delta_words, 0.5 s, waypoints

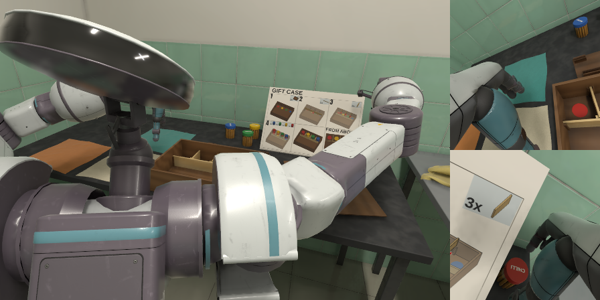R 684 440 1162, 1 100 2, 55 -3 84, 55, tips 21 6 154, 21 110 155, 9 55 93. L -244 387 977, 0 100 0, 9 0 -100, 119, tips 22 14 152, 30 -130 154, 6 -130 154. Base. Camera 1334, 1 43 90, 100 -3 0

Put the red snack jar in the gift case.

R right 7 up 2 away 10 tipaway 0 open 1t500499500i500501500m500499499 L right 0 B500500500
